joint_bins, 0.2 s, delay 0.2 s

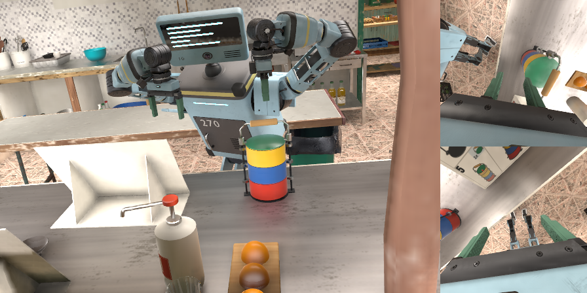R joints 138 10 -73 86 -69 111 -97, 432 -2 253, 0 0 -100, 0 -100 0, 110. L joints 32 129 30 114 141 -100 -23, 317 330 305, 0 0 -100, 88 48 0, 44. Torso joints 403. Base. Camera 1458 906 659, -76 -52 -38, -52 85 -11

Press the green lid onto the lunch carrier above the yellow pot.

done
